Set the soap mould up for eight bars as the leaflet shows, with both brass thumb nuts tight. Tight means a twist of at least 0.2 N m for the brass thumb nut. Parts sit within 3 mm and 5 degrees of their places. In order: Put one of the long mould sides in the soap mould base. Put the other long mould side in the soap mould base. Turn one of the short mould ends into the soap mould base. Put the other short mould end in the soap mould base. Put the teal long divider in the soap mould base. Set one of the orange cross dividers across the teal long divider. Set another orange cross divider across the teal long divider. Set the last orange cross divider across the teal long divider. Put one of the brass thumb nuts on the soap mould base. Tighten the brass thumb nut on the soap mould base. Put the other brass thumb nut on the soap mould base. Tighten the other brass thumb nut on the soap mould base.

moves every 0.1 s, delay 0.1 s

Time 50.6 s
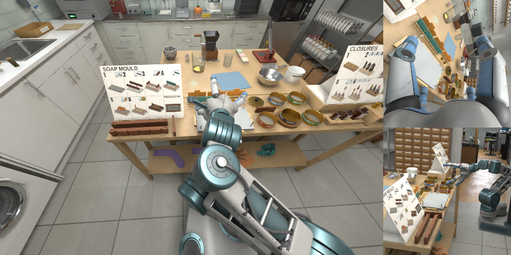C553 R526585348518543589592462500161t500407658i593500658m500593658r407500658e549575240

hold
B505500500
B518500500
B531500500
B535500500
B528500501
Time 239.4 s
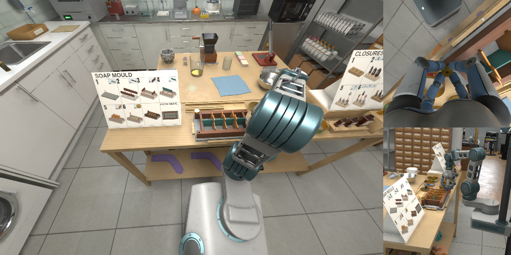C553 R579629350499600500505500600020t500481656i519500657m500520657r480500657e539546293

R500499500500556500500
R500499500500556500500
R500499500500556500500
R500499500500556500500
R500499499500557500500
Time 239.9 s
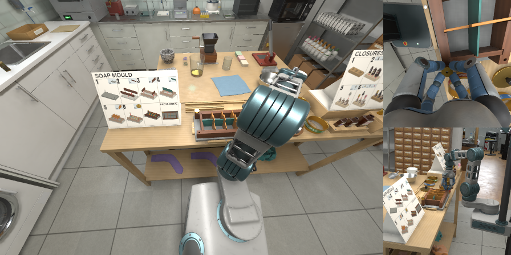C553 R579629350500600500589500546020t500481656i519500657m500520657r480500657e536546295

R500499499500557500500
R500499499500556500500
R500499499500556500500
R500499499500557500500
R500499499500557500500
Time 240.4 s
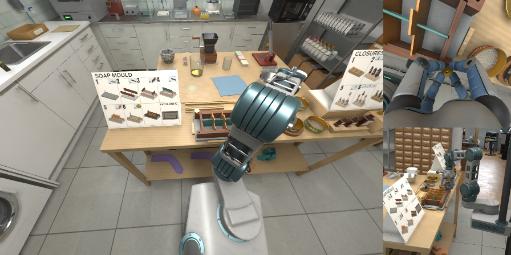C553 R579629350500600500585500447020t500481656i519500657m500520657r480500657e533546297

R500499499500556501500
R500499499500556501500
R500499499500551500500
R500499499500543500500
R500499499500529500500
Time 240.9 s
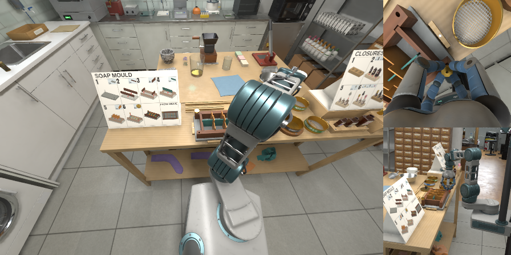C553 R579629350500600500503500400020t500481656i519500657m500519657r480500657e532546298

R500499500500513500500t500520489
hold
R500499499500500500500
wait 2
Rt500515493i475500485m500476486r525500486
Rt500505498i491500496m500491496r509500496
Rt500499500i501500500m500501500r499500500
Rt500497500i503500500m500503500r497500500
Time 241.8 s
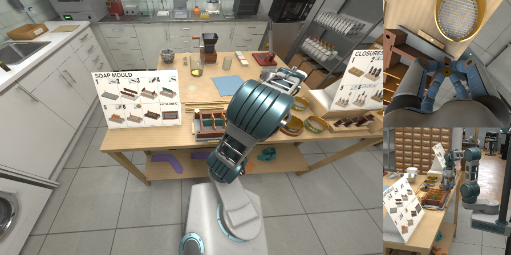C553 R579629350500600500485500401022t500479657i520500658m500520657r479500657e532546298

Rt500496500i504500500m500504500r496500500
R500500500t500498499
hold
Rt500499500i502500500m500502500
R500500500500498500500i502500500r499500500
R500500500500486500500t500498501r499500500
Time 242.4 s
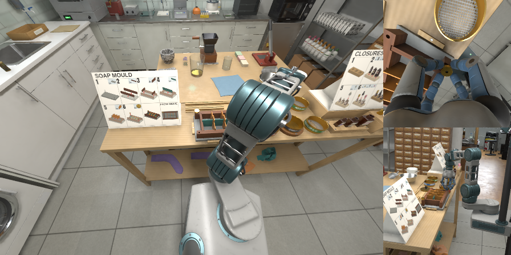C553 R579629350500600500485500401030t500476657i524500658m500525657r475500657e532546298

R500500500500472500500m500501500
R500500500500458500500r499500500
R500500500500449500500
R500500500500445500500
R500500500500444500500
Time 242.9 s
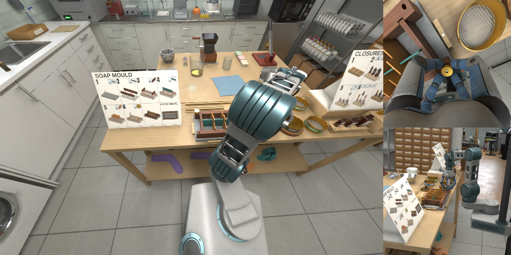C553 R579629350500600500550500413033t500474657i526500658m500526657r474500658e533546297

R500500500500444500500
R500500500500444500500e501500499
R500500500500444500500
R500499500500443500500
R501500500500443500500
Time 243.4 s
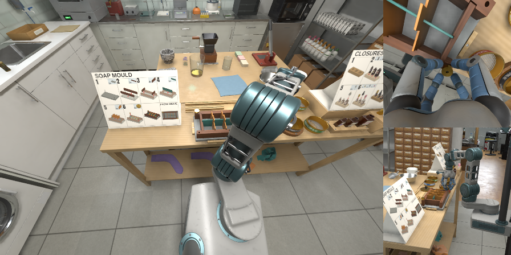C553 R579629350500600500600500498033t500474657i526500658m500526657r474500658e535546296

R501500500500444500500
R499500500500444500500
R500500500500444500500
R500500500500444500500
R500500500500444500500
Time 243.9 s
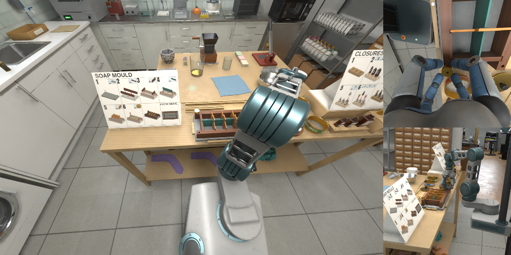C553 R579629350500600501552499585033t500474657i526500658m500526657r474500658e537546293

R500500500500444500500
R500500500499444500500
R500500500499444500500
R500500500500444500500e508501496
R501500500500444500500
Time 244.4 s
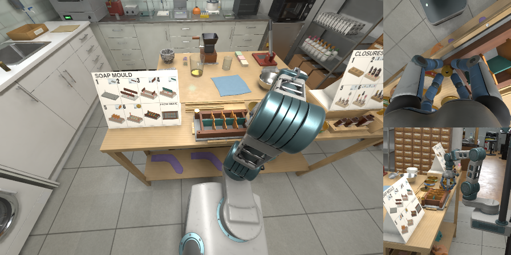C553 R579629350500600500453500588033t500474657i526500658m500526657r474500658e542547290

R500499500500443500500
R500500500500443500500
R500500500500444500500
R500500500500444500500
R500500500500446501500
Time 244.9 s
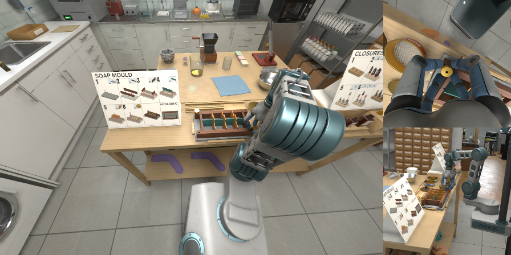C553 R579629350500600500400500505033t500474657i526500658m500526657r474500658e549547287

R500500500500453501500e509500495
R500500500501464500500
R500500500501479500500
hold
R500500500
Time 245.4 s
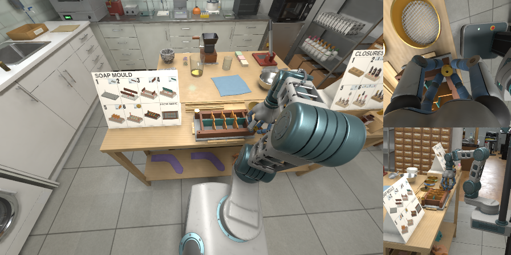C553 R579629350500600500418500443033t500474657i526500658m500526657r474500658e552547285

hold
hold
hold
Rt500505500i495500500m500496500r505500500
hold
Rt500505500i495500500m500496500r505500500
